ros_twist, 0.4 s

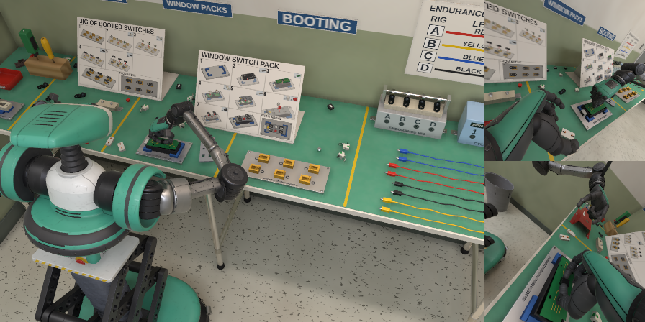R 485 -44 36, 3 3 -100, -2 100 3, 4, tips 17 33 107, 18 57 108, 6 45 63, -10 43 56, -22 41 51. L 451 179 115, -20 -79 -58, -97 24 1, 45, tips 15 -6 124, 15 -87 125, 6 -43 74, -10 -40 66, -22 -39 60. Base. Camera -594 -790 1338, 62 24 -75, 31 -95 -6

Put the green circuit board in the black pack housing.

right_twist: {linear: {x: 0.002, y: 0.000, z: -0.009}, angular: {x: -0.01, y: -0.01, z: -0.01}}
right_gripper: {position: 0.000}
right_thumb: {thumb_x: 0.000, thumb_y: 0.000, thumb_z: 0.000}
right_index: {index_x: 0.000, index_y: 0.000, index_z: 0.000}
right_middle: {middle_x: 0.000, middle_y: 0.000, middle_z: 0.000}
right_ring: {ring_x: 0.000, ring_y: 0.000, ring_z: 0.000}
right_little: {little_x: 0.000, little_y: 0.000, little_z: 0.000}
left_twist: {linear: {x: 0.000, y: 0.000, z: 0.000}, angular: {x: 0.00, y: 0.00, z: 0.00}}
left_gripper: {position: 0.044}
left_thumb: {thumb_x: 0.000, thumb_y: 0.000, thumb_z: 0.000}
left_index: {index_x: 0.000, index_y: 0.000, index_z: 0.000}
left_middle: {middle_x: 0.000, middle_y: 0.000, middle_z: 0.000}
left_ring: {ring_x: 0.000, ring_y: 0.000, ring_z: 0.000}
left_little: {little_x: 0.000, little_y: 0.000, little_z: 0.000}
cmd_vel: {linear: {x: 0.000, y: 0.000}, angular: {z: 0.000}}
